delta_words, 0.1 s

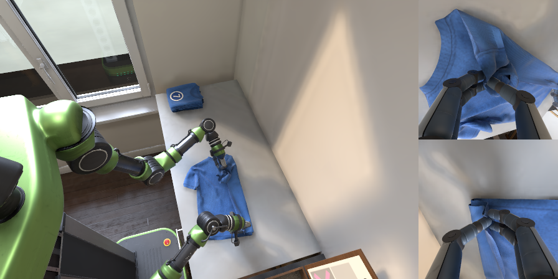R 155 1090 248, 39 92 6, -91 40 -14, 0, tips 0 -3 141, 12 8 144, -12 7 145. L 70 1088 554, 19 93 -32, 48 -37 -80, 0, tips 0 5 142, 12 -6 145, -12 -7 144. Base. Camera 1925, 0 83 56, 100 -1 0

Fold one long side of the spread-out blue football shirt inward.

R left 9 down 4 near 2 tipaway 0t500511494i500489494m500488495 L right 5 down 3 away 5 tipaway 0t500486493i500511495m500512495 B500500500
